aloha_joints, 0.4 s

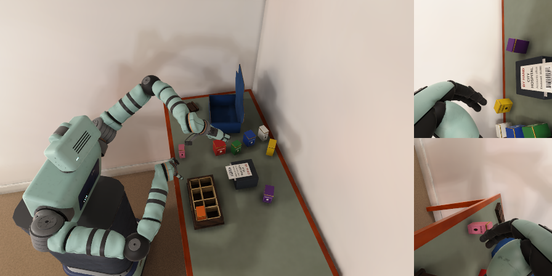R joints 97 23 -63 95 96 -63 -22, 474 182 886, 44 25 -86, -49 87 0, 70, tips 13 -2 104, 20 81 105, 5 81 105. L joints 133 71 -102 96 97 -93 64, 644 286 1032, 8 56 -83, -99 14 0, 65, tips 13 -1 105, 20 -78 106, 5 -78 106. Torso joints 126. Base. Camera 722 -526 1956, -10 65 -75, 99 15 0
[2.325, 1.232, -1.774, 1.683, 1.691, -1.619, 1.110, 0.80, 0.013, -0.001, 0.105, 0.020, -0.078, 0.106, 0.005, -0.078, 0.106, 1.702, 0.405, -1.104, 1.656, 1.670, -1.092, -0.387, 0.87, 0.013, -0.002, 0.104, 0.020, 0.081, 0.105, 0.005, 0.081, 0.105, 0.126, 0.000, 0.000, 0.000]

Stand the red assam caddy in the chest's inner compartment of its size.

[2.339, 1.233, -1.790, 1.579, 1.740, -1.697, 1.126, 0.81, 0.013, -0.001, 0.105, 0.020, -0.078, 0.106, 0.005, -0.078, 0.106, 1.681, 0.317, -1.100, 1.467, 1.684, -1.061, -0.543, 0.87, 0.013, -0.001, 0.104, 0.020, 0.080, 0.105, 0.006, 0.081, 0.105, 0.126, 0.000, 0.000, 0.000]
